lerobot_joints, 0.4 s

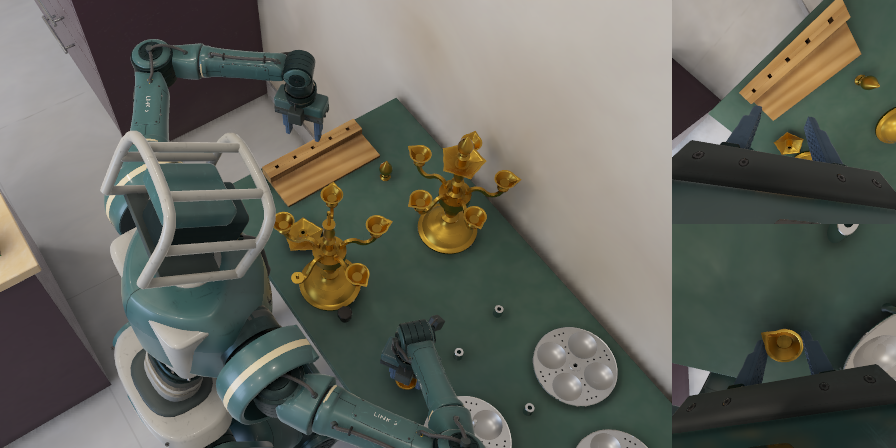R joints 93 62 -123 126 -108 66 -143, 328 -250 792, -1 0 -100, 52 -86 0, 46. L joints 92 64 -91 105 91 -91 -103, 443 317 936, 0 -1 -100, 59 -80 1, 59. Torso joints 359. Base. Camera -124 -665 2403, 29 43 -86, 83 -56 0
{"right_j1.pos": 92.6, "right_j2.pos": 61.6, "right_j3.pos": -122.5, "right_j4.pos": 126.4, "right_j5.pos": -107.8, "right_j6.pos": 65.6, "right_j7.pos": -142.7, "right_grip.pos": 42, "left_j1.pos": 91.9, "left_j2.pos": 64.3, "left_j3.pos": -90.5, "left_j4.pos": 105.2, "left_j5.pos": 91.3, "left_j6.pos": -90.6, "left_j7.pos": -102.7, "left_grip.pos": 54, "t1.pos": 359.1, "forward.pos": 0.0, "left.pos": 0.0, "turn_left.pos": 0.0}

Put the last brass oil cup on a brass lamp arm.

{"right_j1.pos": 97.1, "right_j2.pos": 63.9, "right_j3.pos": -118.4, "right_j4.pos": 130.5, "right_j5.pos": -101.8, "right_j6.pos": 71.8, "right_j7.pos": -132.5, "right_grip.pos": 40, "left_j1.pos": 91.9, "left_j2.pos": 64.3, "left_j3.pos": -90.5, "left_j4.pos": 105.2, "left_j5.pos": 91.3, "left_j6.pos": -90.5, "left_j7.pos": -102.7, "left_grip.pos": 54, "t1.pos": 359.1, "forward.pos": -0.1, "left.pos": 0.0, "turn_left.pos": 0.0}
